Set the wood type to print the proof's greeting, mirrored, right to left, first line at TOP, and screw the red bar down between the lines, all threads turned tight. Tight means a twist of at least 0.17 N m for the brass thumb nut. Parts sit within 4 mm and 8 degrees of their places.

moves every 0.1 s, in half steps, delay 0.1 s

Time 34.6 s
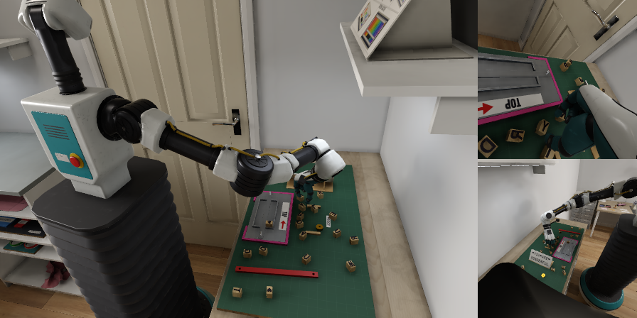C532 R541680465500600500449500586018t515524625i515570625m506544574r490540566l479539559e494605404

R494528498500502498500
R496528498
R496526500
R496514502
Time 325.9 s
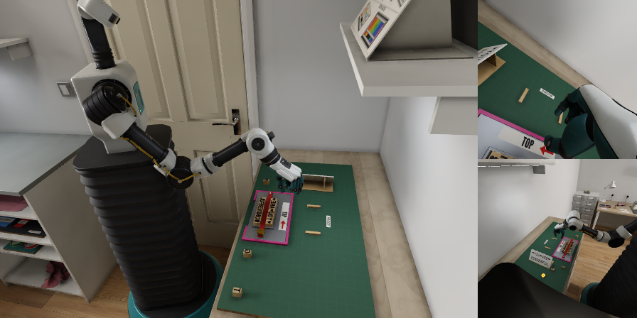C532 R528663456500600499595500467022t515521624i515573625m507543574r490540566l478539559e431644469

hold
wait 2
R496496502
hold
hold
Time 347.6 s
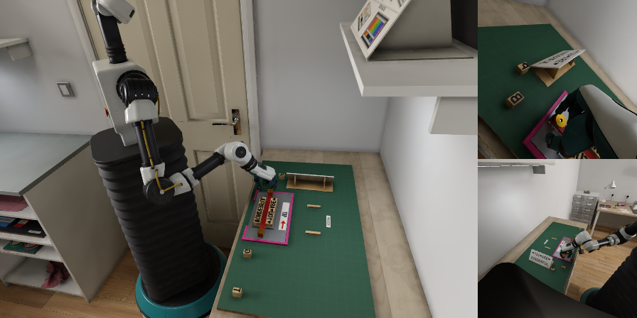C532 R509685489500600500600500502021t515525624i514576626m507545564r490542557l478541552e413650455

R503498490i500494499
R501498488i500493499
R497498488i500492499
R495498486i501491499
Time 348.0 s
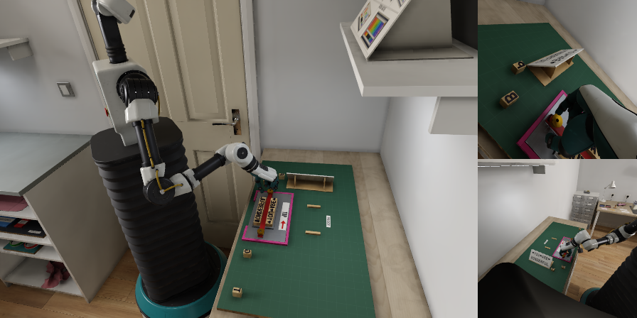C532 R510685487500600500600500502020t515524624i514574626m507545564r490542557l478541552e414648452

R493498486i501491499
R493498488i501491499
R491498491i501490498
R488498493i502490498
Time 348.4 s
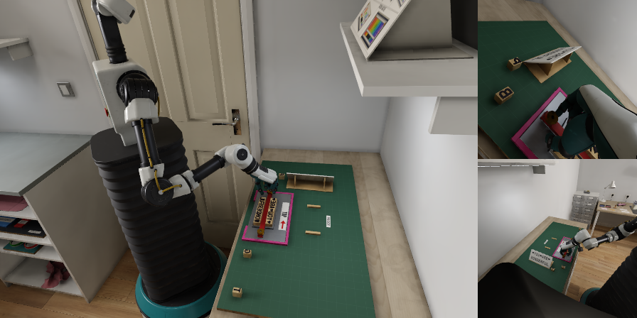C532 R510685484500600500600500502018t515524624i514571626m507545564r490542557l478541552e414646448

R486498495i502490498
R484498497i502490498
R484496499
R486496503
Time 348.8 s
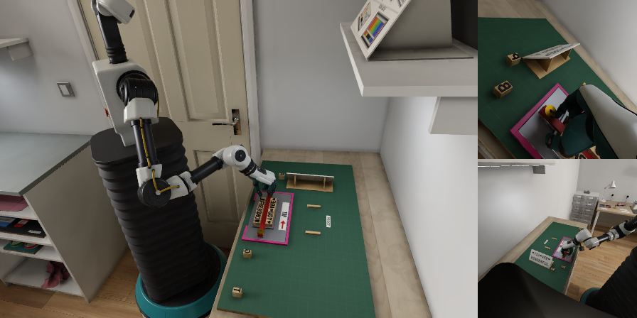C532 R508685482500600500600500502016t515525624i515566625m507545564r490542557l478541552e412644444

R489496509
R489498513i501498500
R491498513i500501500
R491498513i500503501
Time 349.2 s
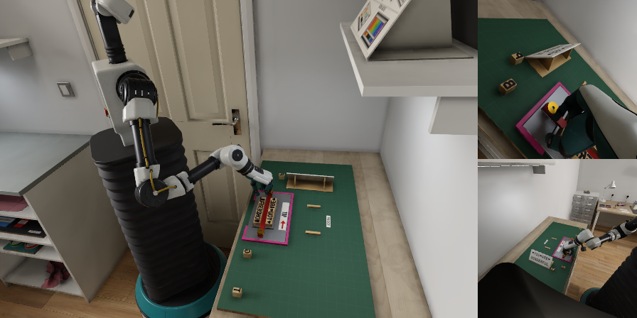C532 R505685483500600500600500502013t515525624i516560624m507545564r490542557l478541552e411644444

R493498512i499504501
R495498514i499505501
R499500516i499505501
R501500518i500505501
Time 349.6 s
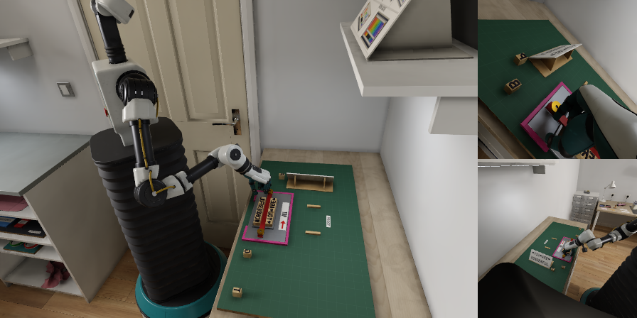C532 R504685485500600500600500502014t515525624i515563624m507545564r490542557l478541552e409646446

R503500518i500506501
R503500518i500507501
R505500518i499508502
R507500516i499508502
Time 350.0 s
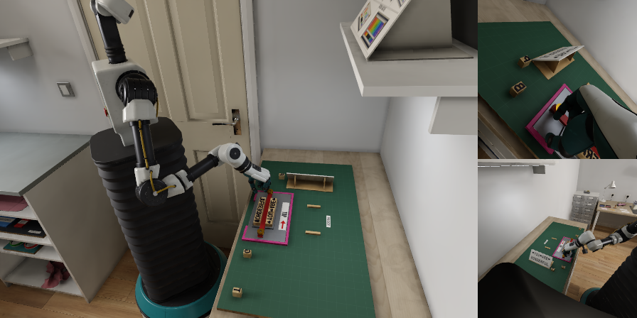C532 R503685488500600500600500502015t515525624i516564624m507545564r490542557l478541552e408648451

R511498511i499509502
R513498509
R515498509i499510501
R517498509i499510501
